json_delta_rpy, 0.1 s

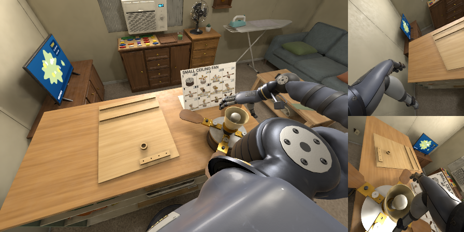R 239 -555 268, 0 0 -100, 87 48 0, 96, tips 15 -33 109, 21 126 110, 4 127 112, -13 127 108, -29 120 89. L 379 331 484, 0 0 -100, -100 0 0, 96, tips 15 12 123, 21 -106 124, 4 -106 125, -13 -107 122, -28 -104 102. Base. Head -40 50. Camera 109 -50 762, 49 -41 -77, -64 -77 0

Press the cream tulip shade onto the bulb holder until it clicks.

{"right": {"position": {"x": 14.7, "y": 7.1, "z": 10.8}}}
